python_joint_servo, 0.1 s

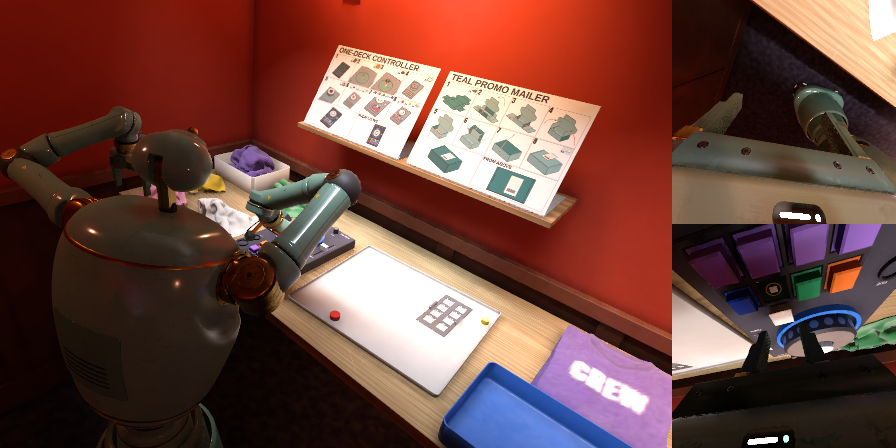R joints 133 15 -120 116 -130 87 -85, 526 -82 89, 54 -17 -82, 31 95 1, 41. L joints 170 83 -130 122 165 -141 94, 366 399 199, 0 1 -100, 0 -100 -1, 110. Torso joints 228. Base. Camera -504 -637 826, 81 32 -49, 42 -90 11
right.servo_j([2.325, 0.265, -2.101, 2.022, -2.274, 1.518, -1.487])
right.gripper.move(0.041)
left.servo_j([2.969, 1.445, -2.266, 2.125, 2.880, -2.454, 1.642])
left.gripper.move(0.110)
torso.move(0.228)
base.move(0.000, 0.000, 0.000)

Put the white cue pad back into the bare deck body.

right.servo_j([2.328, 0.266, -2.107, 2.028, -2.287, 1.506, -1.498])
